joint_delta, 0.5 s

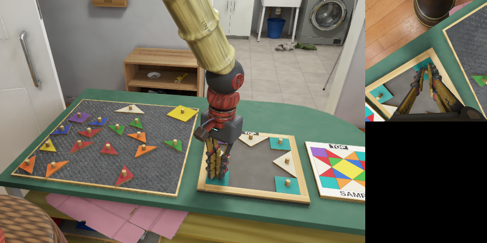R joints 40 25 35 88 0 32 -14, 471 -365 891, 0 0 -100, 43 90 0, 10. Torso joints 287. Camera -114 -404 1430, 82 19 -55, 22 -98 -1

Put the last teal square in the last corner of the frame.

R501500501500505499495515
